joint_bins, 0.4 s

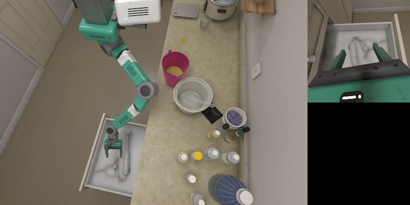R joints 36 81 122 99 -18 -46 81, 71 -604 855, 6 -72 -69, -98 -17 9, 82. Torso joints 269. Base. Camera 397 -606 2014, -10 35 -93, 98 18 -4

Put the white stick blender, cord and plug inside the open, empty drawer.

done
